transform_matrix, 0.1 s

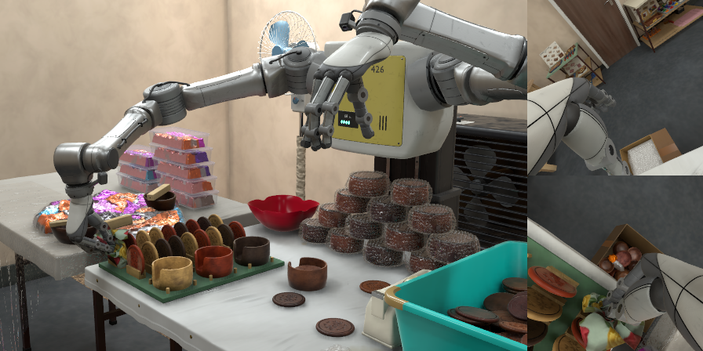R 630 -390 66, -70 5 -71, 71 -6 -70, 0, tips 17 44 135, 26 55 136, 7 54 137, -11 50 131. L 698 363 426, 0 0 -100, -100 0 0, 104, tips 9 10 133, 25 -112 135, 6 -113 135, -11 -113 131. Base. Camera 1421 923 560, -70 -69 -21, -70 71 0
right matrix: 0.077 0.708 -0.702 0.630 0.997 -0.056 0.052 -0.390 -0.003 -0.704 -0.711 0.066; gripper: 0.000; thumb: 0.017 0.044 0.135; index: 0.026 0.055 0.136; middle: 0.007 0.054 0.137; ring: -0.011 0.050 0.131
left matrix: 0.000 -1.000 -0.002 0.698 -1.000 0.000 0.001 0.363 -0.001 0.002 -1.000 0.426; gripper: 0.104; thumb: 0.009 0.010 0.133; index: 0.025 -0.112 0.135; middle: 0.006 -0.113 0.135; ring: -0.011 -0.113 0.131
base: 0.000 0.000 0.000

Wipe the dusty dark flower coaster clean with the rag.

right matrix: 0.076 0.703 -0.707 0.629 0.997 -0.056 0.052 -0.394 -0.003 -0.709 -0.706 0.047; thumb: 0.020 0.062 0.129; index: 0.023 0.043 0.132; middle: 0.006 0.046 0.133
left matrix: 0.001 -1.000 -0.002 0.698 -1.000 -0.001 0.001 0.363 -0.001 0.002 -1.000 0.425
base: 0.000 0.000 0.001
